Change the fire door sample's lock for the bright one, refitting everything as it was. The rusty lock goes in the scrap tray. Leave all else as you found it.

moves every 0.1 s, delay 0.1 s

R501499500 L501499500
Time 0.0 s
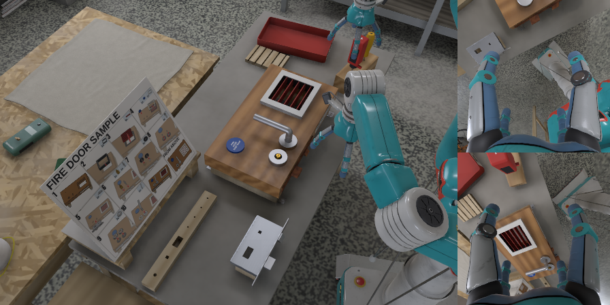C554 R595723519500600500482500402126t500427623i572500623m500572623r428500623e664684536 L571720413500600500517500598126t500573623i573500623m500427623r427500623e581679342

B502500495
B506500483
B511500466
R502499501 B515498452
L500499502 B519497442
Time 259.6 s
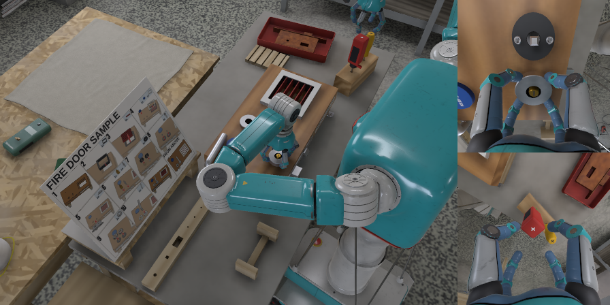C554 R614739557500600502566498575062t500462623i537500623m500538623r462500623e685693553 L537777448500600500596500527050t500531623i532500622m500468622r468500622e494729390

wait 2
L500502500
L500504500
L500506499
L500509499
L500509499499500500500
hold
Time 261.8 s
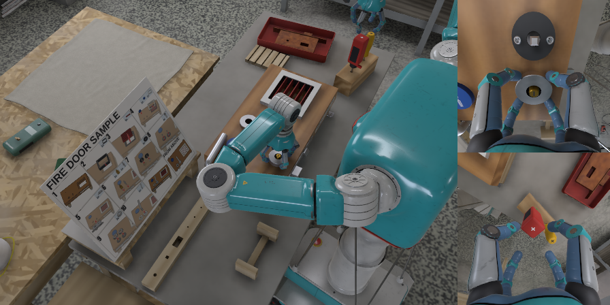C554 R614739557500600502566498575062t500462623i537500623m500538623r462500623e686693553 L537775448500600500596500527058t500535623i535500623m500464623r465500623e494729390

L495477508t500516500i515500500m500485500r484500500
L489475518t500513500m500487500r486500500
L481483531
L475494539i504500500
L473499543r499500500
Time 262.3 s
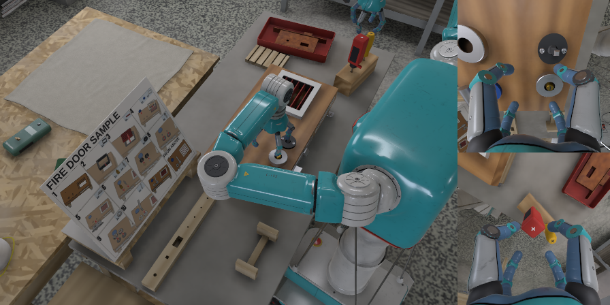C554 R614739557500600502566498575062t500462623i537500623m500538623r462500623e686693553 L529767461501600499596500527085t500549623i549500623m500451623r451500623e495723397

L473499543
L475499540
L477499536
L483499527
L489499517
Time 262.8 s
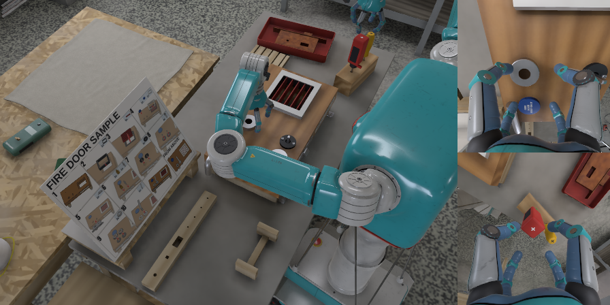C554 R614739557500600502566498575062t500462623i537500623m500538623r462500623e686693553 L516767482501600499596500527085t500549623i550500623m500451623r450500623e501721411

L495499508
hold
hold
hold
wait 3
L501503499t500495500i495500500m500505500r505500500
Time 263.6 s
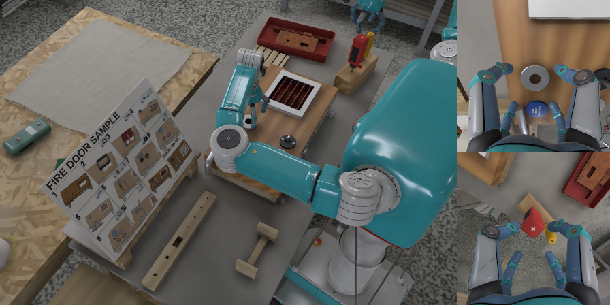C554 R614739557500600502566498575062t500462623i537500623m500538623r462500623e686693553 L515767484500600500596500527085t500549623i550500623m500451623r450500623e502721413

L501508499
L502514498t500495500i495500500m500505500r505500500
L502518498t500495500i495500500m500505500r505500500
L502516499t500495500i495500500m500505500r505500500
L502511499t500495500i495500500m500505500r505500500
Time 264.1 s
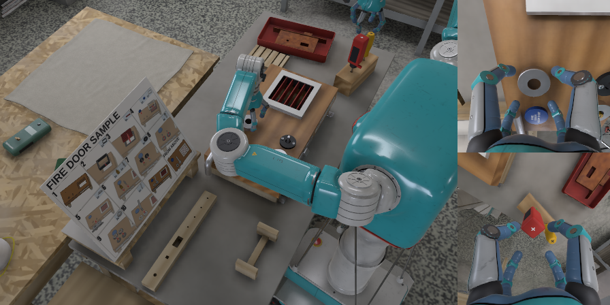C554 R614739557500600502566498575062t500462623i537500623m500538623r462500623e686693553 L515775483500600500596500527073t500543623i544500623m500457623r456500623e502725412

L501505499t500495500i495500500m500505500r505500500
Lt500495500i495500500m500505500r505500500
Lt500495500i495500500m500505500r505500500
Lt500495500i495500500m500505500r505500500
Lt500495500i495500500m500505500r505500500
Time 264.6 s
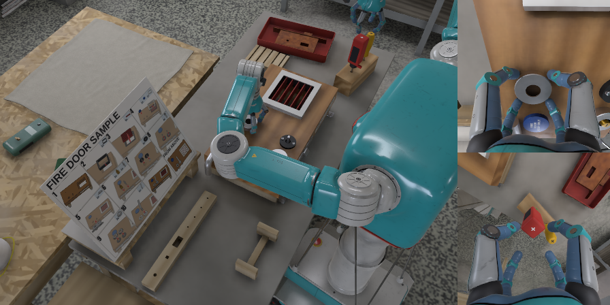C554 R614739557500600502566498575062t500462623i537500623m500538623r462500623e686693553 L515777483500600500596500527058t500535623i536500623m500464623r464500623e502726412

Lt500495500i495500500m500505500r505500500
Lt500501500i501500500m500500499r505500500
Lt500498500i498500500m500502500r501500500
Lt500485495i478500493m500521493r520500493
Lt500471487i460500480m500539481r536500481
Lt500464480i452500468m500547469r545500469
Lt500466481r544500471
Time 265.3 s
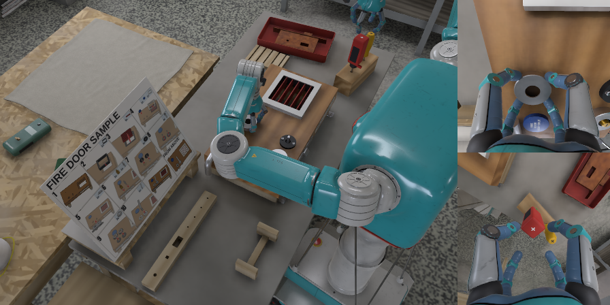C554 R614739557500600502566498575062t500462623i537500623m500538623r462500623e686693553 L515777483500600500596500527051t500531623i534500623m500466623r469500622e502726412

Lm500547469
Lt500468482r542500473
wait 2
L501491500
L501483500
L502475498
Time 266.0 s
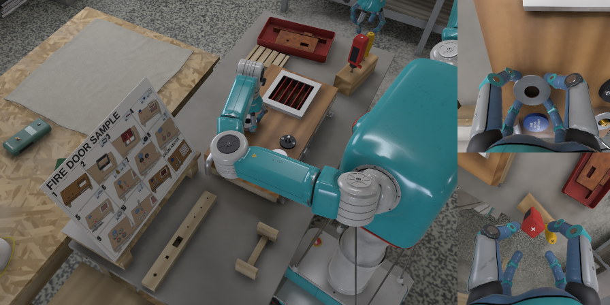C554 R614739557500600502566498575062t500462623i537500623m500538623r462500623e686693553 L515774483500600500596500527050t500530622i534500623m500466623r470500622e502724412

L506471495
L517478490
L527488484
L531495481
L532498480i453499469m501547469r542499473
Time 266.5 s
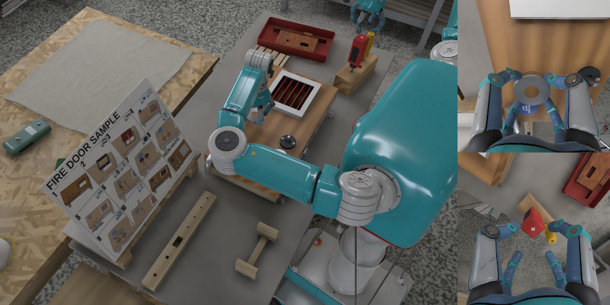C554 R614739557500600502566498575062t500462623i537500623m500538623r462500623e686693553 L524765478500600500596500527050t500530622i534500623m500466623r470500622e500720409

L532499480i453499468m501547469r542499473
L532498480i453499468m502547469r542499473
L533498480i453499468m502547469r542499473
L531500481i453499469m502547469r542499473
L524505486i453499469m502547469r542499473
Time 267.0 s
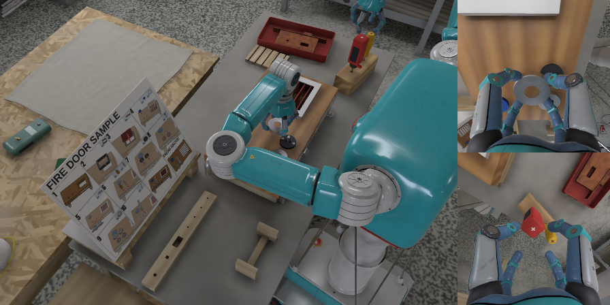C554 R614739557500600502566498575062t500462623i537500623m500538623r462500623e686693553 L542765466500600500596500527050t500530622i534500623m500466623r470500622e500721408

L516511491i453499468m502547469r542499473
L508513495i453499468m502547469r542498473
L503512498i453498468m502547469r542498473
L501507499i453498468m502547469r542498473
L500502500i453498468m502547468r542498473
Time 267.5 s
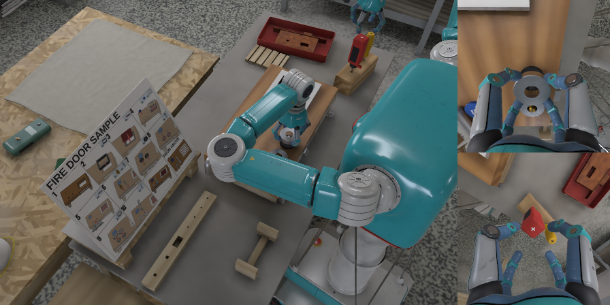C554 R614739557500600502566498575062t500462623i537500623m500538623r462500623e686693553 L547771463500600500596500527050t500530622i534500623m500466623r470500622e500725409

Li453498468m502547468r542498473
Li453498468m502547468r542498473
Li453498468m502547468r542498473
Li453498468m503547468r542498473
Li453498468m503547468r542498473
Li453498468m503547469r542498474
Li453498468m503547469r542498474
Li453498467m503547468r542498473
L501499499i453498468m503547468r542498474
L501502499i453498468m503547468r542498474
L500505500i453498468m503547468r541498474
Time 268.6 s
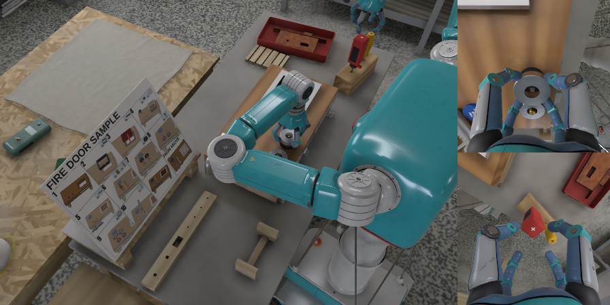C554 R614739557500600502566498575062t500462623i537500623m500538623r462500623e686693553 L547772463500600500596500527050t500530622i534500623m500466623r470500622e500726408

L500506500i453498467m503547468r541498474
L501507500t500469483i453498467m503547468r541498474
L501507500i452498467m503547468r541498474
L500505499i452498467m503547468r541497474
L500503499i453498468m503547468r541497474
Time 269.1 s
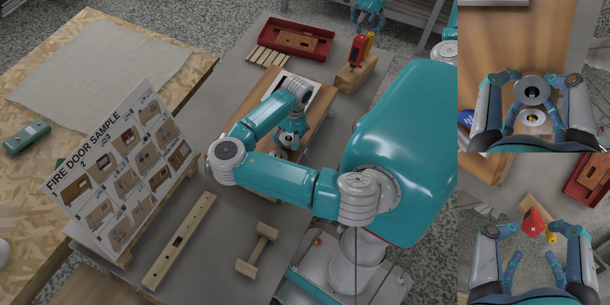C554 R614739557500600502566498575062t500462623i537500623m500538623r462500623e686693553 L547776464500600500596500527050t500530622i534500622m500467622r470500622e500728408

Li454498469m503546469r541497474
Li454498469m503546470r541497475
Li454498470m503546470r541497475
Li454498469m503546470r541497475
Li454498469m503546470r541497475
Li454497469m503546470r541497475
L499501500i454497469m503546470r541497475
L499500500i454497469m503546470r541497475
Li454497469m503546470r541497475
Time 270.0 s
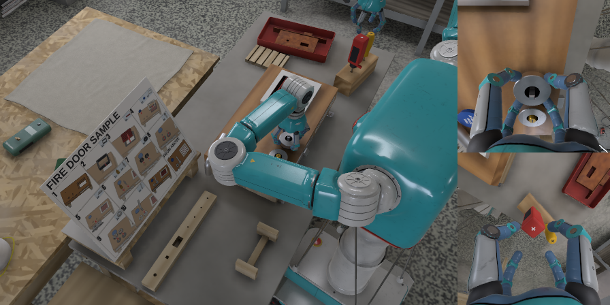C554 R614739557500600502566498575062t500462623i537500623m500538623r462500623e686694553 L546776464500600500596500527050t500530622i534500622m500467622r470500622e500728408

Li454497469m504546470r541497475
Li454497469m504546470r541497475
Li454497469m504546470r541497475
Li454497469m504546470r541497475
Li454497469m504546470r541497475
Li454497469m504546470r541497475
L500500499i454497469m504546470r541497476
L500502499i454497469m504546470r541497476
L500504499i454497469m504546470r541497476
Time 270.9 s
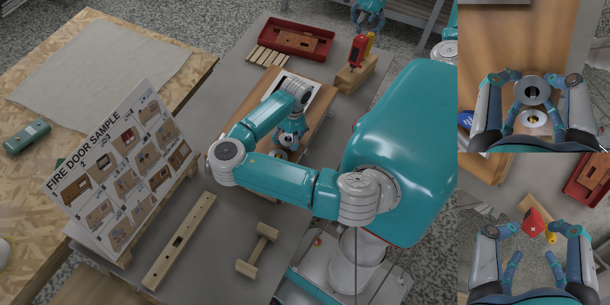C554 R614739557500600502566498575062t500462623i537500623m500538623r462500623e686693553 L546777464500600500596500527050t500530622i534500622m500467622r470500622e500728408

L500505500i453497467m504546469r541497475
L500506500i453497469m504546470r541497476
L500509500i454497469m504546470r541497476
L500511500t500469484i454497470m504546470r541497476
Lt500468482i454500471m500546471r543500471
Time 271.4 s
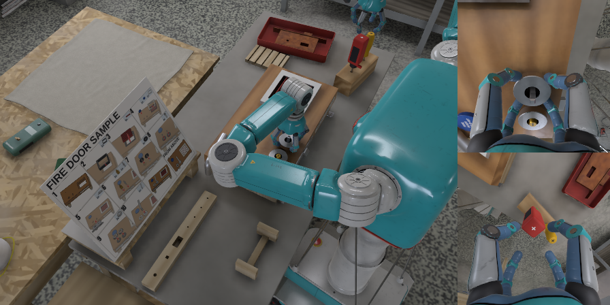C554 R614739557500600502566498575062t500462623i537500623m500538623r462500623e686693553 L546778464500600500596500527050t500530622i533500622m500466622r470500622e500729408

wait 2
L500506500
L500502500
L500499500
L500496500
L500495500
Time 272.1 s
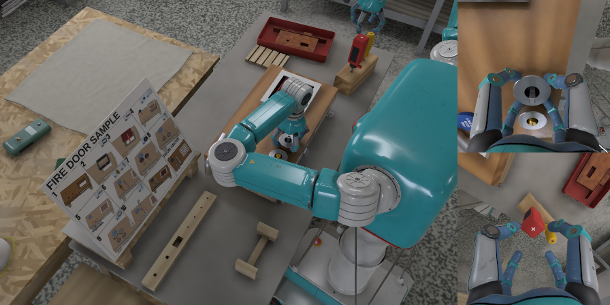C554 R614739557500600502566498575062t500462623i537500623m500538623r462500623e686694553 L546777464500600500596500527050t500530622i534500622m500466622r470500622e500729408

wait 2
L500497500t500482493i473500490m500527490r525500490
L500499500t500500499i499500500m500501500r501500500
Lt500501500i501500500m500499500r499500500
L500498500t500502500i502500500m500498500r498500500
L500491500t500502500i503500500m500497500r498500500
L499483500500499500500t500508500i507500500m500493500r492500500
L496476498500497500500t500509500r491500500
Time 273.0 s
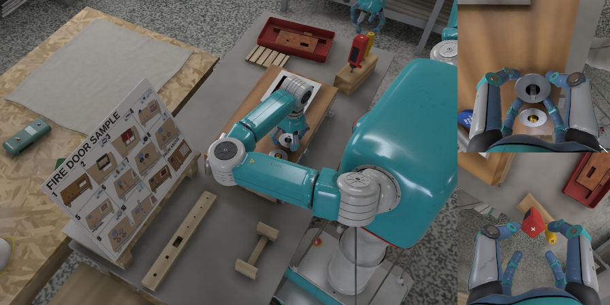C554 R614739557500600502566498575062t500462623i537500623m500538623r462500623e686693553 L546774464500600500596500528060t500535622i538500623m500462623r465500623e500726408

L492474495500493500500t500507501i504500500m500496500
L484482493500488500500r496500500
L478493491499484500500
L476499490499482500500
L476500491500481500500
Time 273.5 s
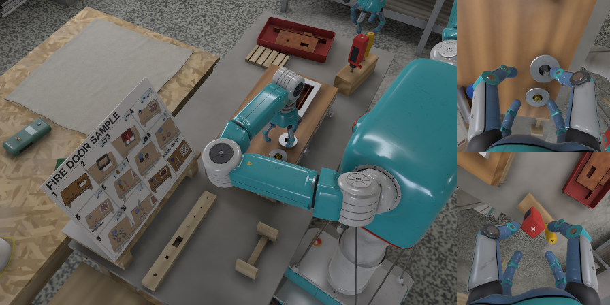C554 R614739557500600502566498575062t500462623i537500623m500538623r462500623e686693553 L535767460500600499585500553071t500542623i542500623m500458623r458500623e496722401

L476499491500481500500
L475499490500482500500
L475500490500482500500
L476499491500481501500
L476499491500481501500
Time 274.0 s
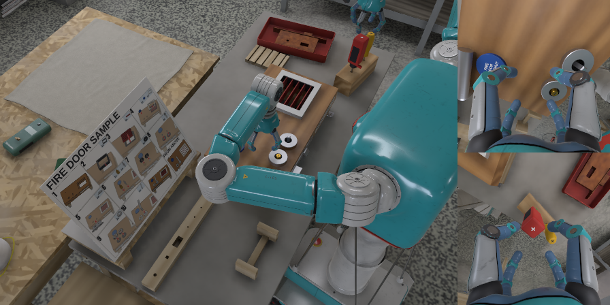C554 R614739557500600502566498575062t500462623i537500623m500538623r462500623e686693553 L521767455500600500561500579071t500542623i542500623m500458623r458500623e493722390

L476499490500482500500
L475499490500482500500
L475499491500482500500
L476500491500482500500
L476500490500481500500
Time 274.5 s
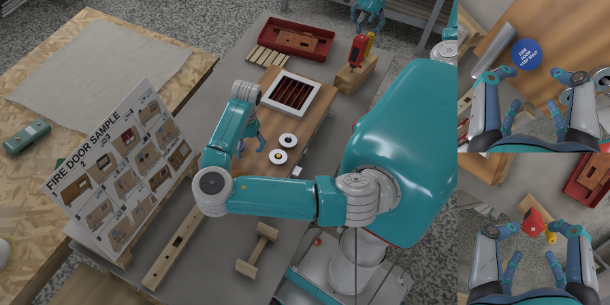C554 R614739557500600502566498575062t500462623i537500623m500538623r462500623e686693553 L508767450501600500530500595071t500542623i542500623m500458623r458500623e492721381

L476499490500481501500
L476499491500482501500
L476499491500482500500
L475499490500482500500
L475499490500482500500
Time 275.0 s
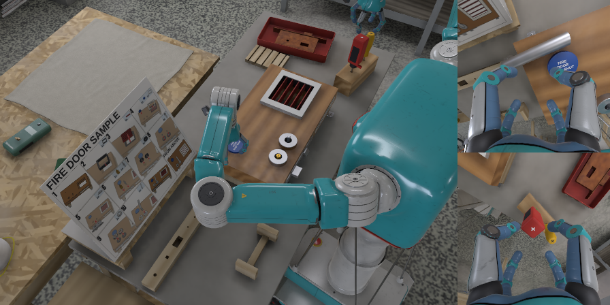C554 R614739557500600502566498575062t500462623i537500623m500538623r462500623e686693553 L495767446501600500499500600071t500542623i542500623m500458623r458500623e492721374

L476499490500482501500
L478499491500482501500
L480499492500484500500
L484499494500488500500
L490499496500493500500
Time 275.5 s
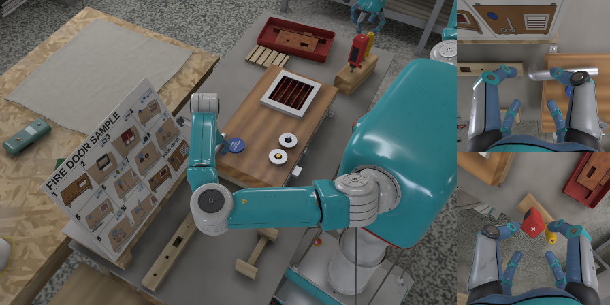C554 R614739557500600502566498575062t500462623i537500623m500538623r462500623e686693553 L483767442500600500468500595071t500542623i542500623m500458623r458500623e492720370

L496499498500497500500
hold
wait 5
L501502499t500492500i492500500m500508500r508500500
L501507498t500496500i495500500m500505500r505500500
L501510498t500484496i478500495m500522495r522500495
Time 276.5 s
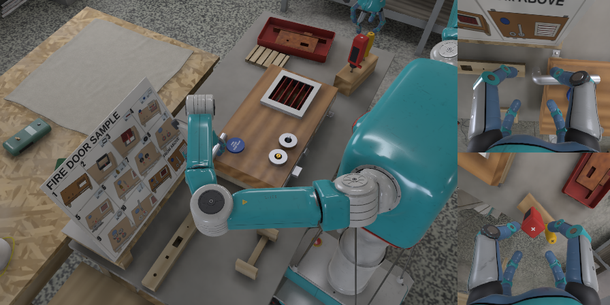C554 R614739557500600502566498575062t500462623i537500623m500538623r462500623e686693553 L482769441501600500466500594062t500538623i538500623m500462623r462500623e492721369

L501510498t500495500i495500500m500505500r504500500
L502511498t500496501i496500501m500504501r503500501
L502512498t500495499i493500499m500507499r507500499
L501512499t500481493i474500489m500526489r526500490
L501513499500499501500t500495499i494500499m500506499r506500499
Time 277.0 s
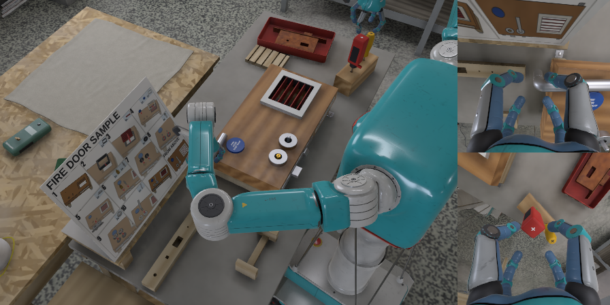C554 R614739557500600502566498575062t500462623i537500623m500538623r462500623e686693553 L483775440500600500466500594041t500528622i526500622m500474622r473500622e492724368

L501514499t500506502i508500503m500491503r492500503
L501513499500500500500t500510504i516500506r487500504
L501507500t500509503m500489503r487500504
Lt500502501r495500501
Lr499500500
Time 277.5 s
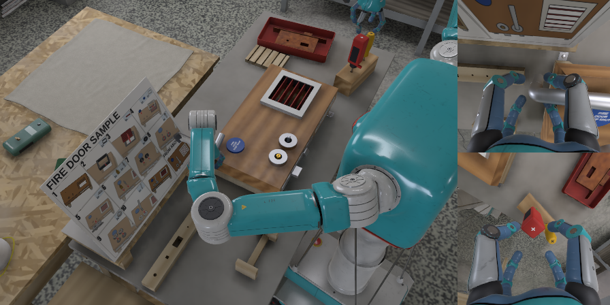C554 R614739557500600502566498575062t500462623i537500623m500538623r462500623e686693553 L483781440500600500466500594048t500532624i529500623m500471623r468500624e492727368

Lt500498499r502500499
hold
Lt500494500i495500500m500505500r506500500
Lt500495500r505500500
Lt500495500i495500500r505500500
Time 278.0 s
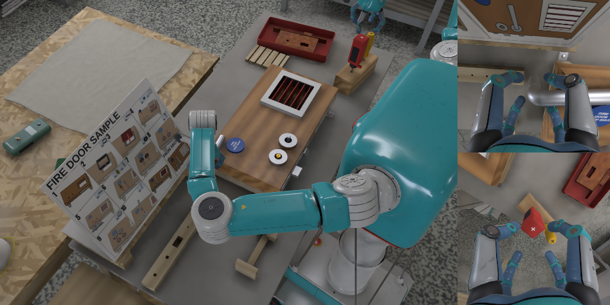C554 R614739557500600502566498575062t500462623i537500623m500538623r462500623e686693553 L483781440500600500466500594041t500527623i527500623m500473623r472500623e492727368

Lt500494500i495500500m500505500r505500500
Li495500500m500505500r505500500
Lt500495500i495500500m500505500r505500500
Lt500495500i495500500m500505500r505500500
Lt500495500i495500500m500505500r505500500
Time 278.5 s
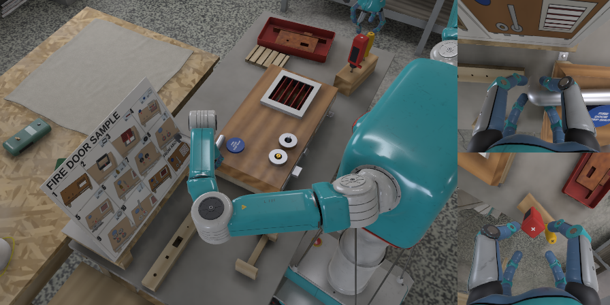C554 R614739557500600502566498575062t500462623i537500623m500538623r462500623e686693553 L483781440500600500466500594027t500520623i520500623m500479623r479500623e492726368

Lt500495500i495500500m500505500r505500500
Lt500495500i495500500m500505500r505500500
Lt500494500i495500500m500505500r506500500
Lt500500499i494500500m500501500r501500500
Lt500498499i498500499m500502499r502500499
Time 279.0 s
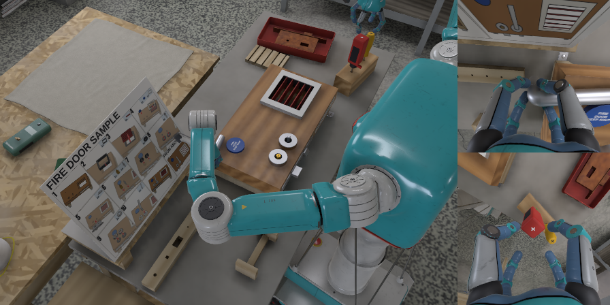C554 R614739557500600502566498575062t500462623i537500623m500538623r462500623e686693553 L483781440500600500466500594019t500515624i515500624m500483624r483500624e492726368

Lt500486492i482500489m500519489r519500489
Lt500474483i467500474m500534474r535500474
Lt500467473i459500459m500542459r543500459
Lt500468474i460500461
Lm500541461r541500460
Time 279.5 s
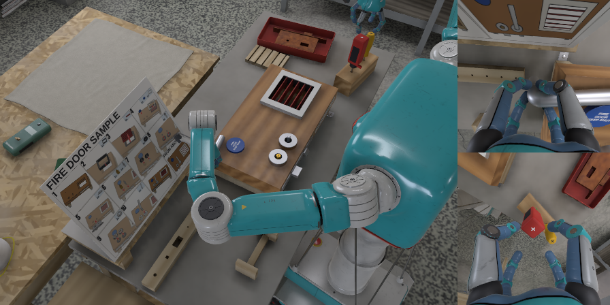C554 R614739557500600502566498575062t500462623i537500623m500538623r462500623e686693553 L483782440500600500466500594014t500513622i513500622m500485622r485500623e492727368

Lr541500461
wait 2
L500492500
L500484500
L500476500
L501471500
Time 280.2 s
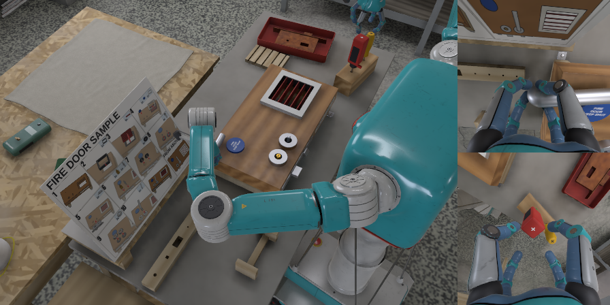C554 R614739557500600502566498575062t500462623i537500623m500538623r462500623e686693553 L482775440500600500466500594014t500513623i512500622m500486622r485500623e492724368

L502463500
L504459501500498500500
L512464503500492500500
L520473506501487500500
L525484508501484500500
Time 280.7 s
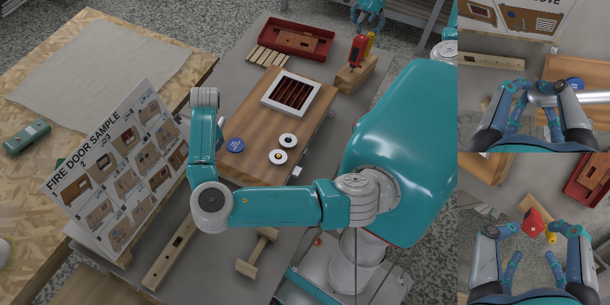C554 R614739557500600502566498575062t500462623i537500623m500538623r462500623e686693553 L489758442500600501453499588014t500513622i512500622m500486622r485500623e492716370

L527492510501482500500
L528497510501482500500
L528498509501482500500
L528498509501481500500
L529497509502482500500
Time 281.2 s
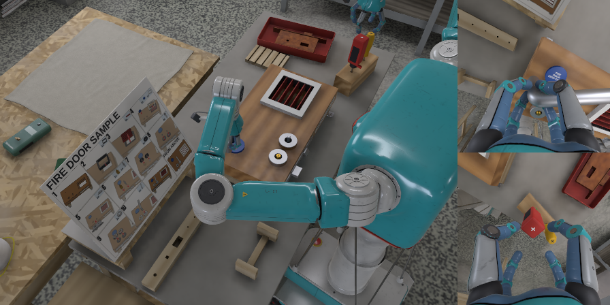C554 R614739557500600502566498575062t500462623i537500623m500538623r462500623e686693553 L502757447499600502428498570014t500513622i512500622m500486622r485500623e491716376

L528497509502482500500
L528498509501482500500
L528498509501482500500
L528497509501481500500
L528497509501481500500
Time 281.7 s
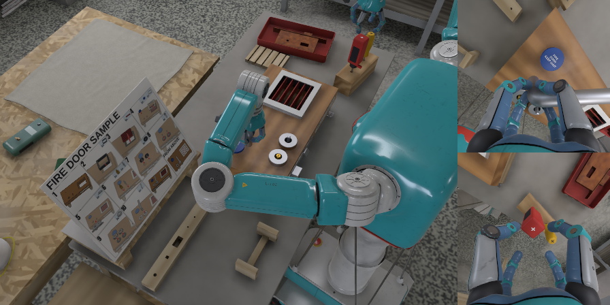C554 R614739557500600502566498575062t500462623i537500623m500538623r462500623e686693553 L519756453498600503407496538014t500513622i512500622m500486622r485500623e492716384

L528498509501482501500
L528498510501482501500
L528497510501482500500e505490522
L528497509501482500500e506487522
L528497509501481500500e507491523
